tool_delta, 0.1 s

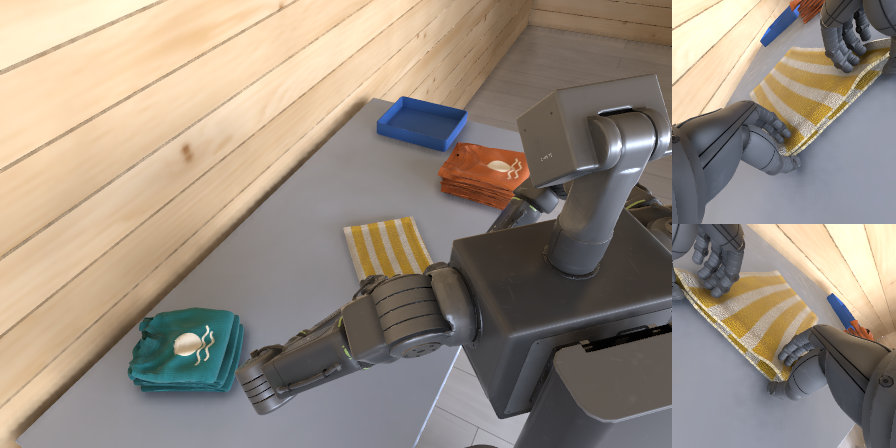R 198 966 776, -3 99 10, -32 -10 94, 32, tips 12 17 105, 17 61 105, 4 61 105, -11 60 102, -23 60 92. L 62 966 748, 0 99 11, 5 11 -99, 27, tips 12 -19 105, 18 -58 105, 3 -58 105, -11 -59 102, -23 -58 92. Base. Camera 981, -3 68 73, 100 5 0

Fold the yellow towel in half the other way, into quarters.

R499504505500500500491t501506500i500496500m500495500r500495500l500495500 L500496505500500500490t501494500i500505500m500505500r500506500l500505500 B500500500
